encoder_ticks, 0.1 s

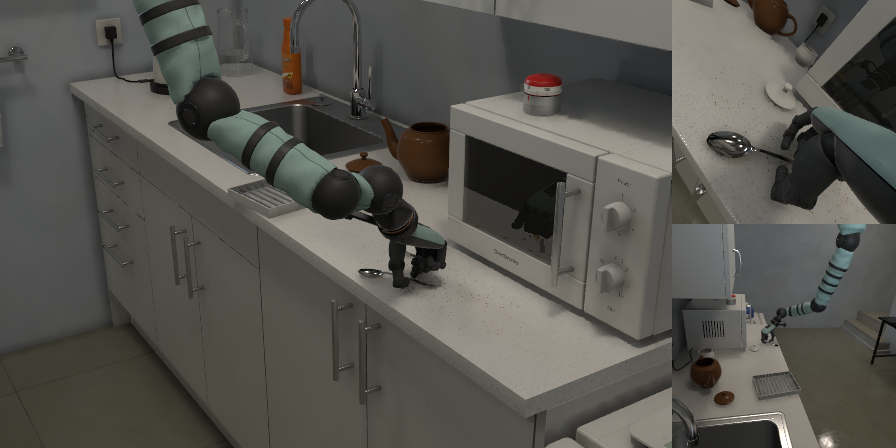R joints -28 14 60 -63 -48 -24, 260 348 0, 1 0 -100, -34 94 0, 11, tips 15 28 109, 23 65 109, 5 44 74, -11 40 66, -27 38 59. Torso joints 538. Base. Camera 1396 -469 686, -80 47 -38, 52 86 -2
1726,2212,2730,1332,1500,1774,11,15,28,109,23,65,109,5,44,74,-11,40,66,-27,38,59,538,0,0,2048

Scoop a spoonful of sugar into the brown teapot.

1731,2263,2647,1294,1494,1723,11,16,28,108,23,66,109,5,44,74,-12,40,65,-27,37,59,538,0,0,2048
